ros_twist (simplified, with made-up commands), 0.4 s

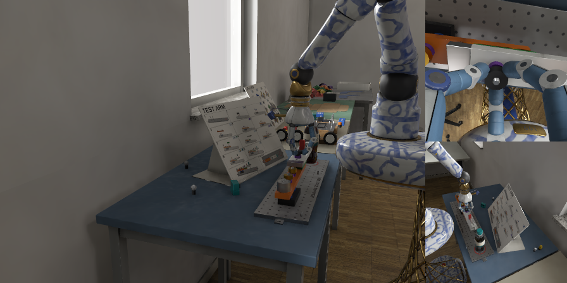R 346 117 133, 0 0 -100, -37 -93 0, 20, tips 0 -17 146, 16 8 146, -17 9 147. Base. Camera 154 1279 445, 38 -89 -24, -92 -39 -2

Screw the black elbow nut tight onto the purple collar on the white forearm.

twist: {linear: {x: 0.001, y: -0.001, z: -0.001}, angular: {x: 0.01, y: 0.00, z: -2.14}}
gripper: {position: 0.005}
thumb: {thumb_x: 0.000, thumb_y: 0.000, thumb_z: 0.000}
index: {index_x: 0.000, index_y: 0.000, index_z: 0.000}
middle: {middle_x: 0.000, middle_y: 0.000, middle_z: 0.000}
cmd_vel: {linear: {x: 0.000, y: 0.000}, angular: {z: 0.000}}
